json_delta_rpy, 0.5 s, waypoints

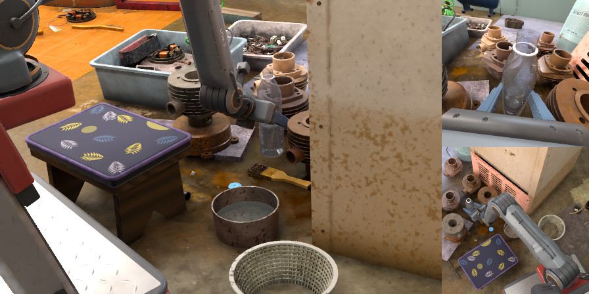R 921 209 82, 77 25 -59, 31 -95 0, 62. Camera -166 -1045 898, 52 71 -47, 78 -62 -8

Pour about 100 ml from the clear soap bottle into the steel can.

{"arm": {"position": {"x": -1.2, "y": 0.1, "z": 3.8}, "rotation": {"roll": -0.1, "pitch": 0.0, "yaw": 0.0}, "grip": 0.46}}
